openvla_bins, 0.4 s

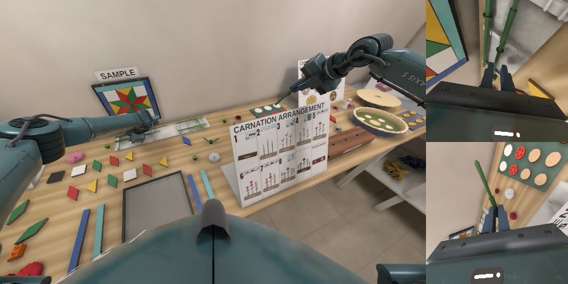R 307 -203 538, -28 5 96, 71 68 17, 7. L -409 -25 713, -65 31 69, 31 94 -13, 16. Base. Head 0 46. Camera 537, 0 -70 -72

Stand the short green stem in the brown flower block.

128 128 128 128 128 128 0 117 133 142 129 129 129 35 128 128 128 128 128
